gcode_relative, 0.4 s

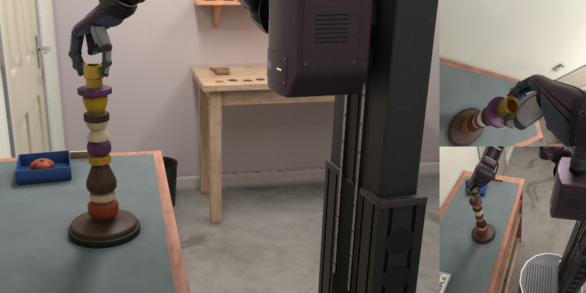R 473 29 1192, 0 -1 -100, 78 -63 0, 31, tips 10 16 104, 20 59 105, 4 59 106, -8 33 52, -18 33 47. Base. Camera 477 1034 1359, -22 -93 -30, -97 23 0

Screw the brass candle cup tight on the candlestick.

G91 G1 X1.2 Y0.4 Z-0.1 A0.4 B0.0 C25.6 S39.2
M100 (thumb) 0.3 -3.9 0.0
M100 (index) 0.0 5.2 0.1
M100 (middle) -0.2 6.0 0.5
